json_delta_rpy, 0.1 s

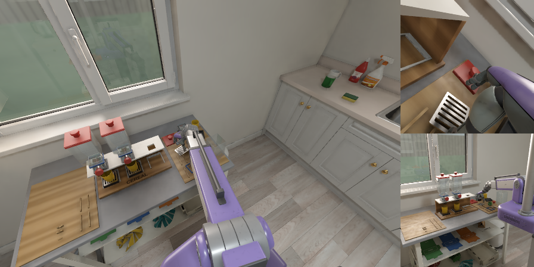R 675 -171 60, -1 1 -100, 99 12 -1, 86, tips 15 -3 122, 24 97 121, 6 98 123, -8 31 78, -18 32 70. Base. Camera 23 123 874, 58 -41 -71, -58 -82 0

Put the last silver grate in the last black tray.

{"arm": {"position": {"x": -0.4, "y": -0.3, "z": -1.7}}}
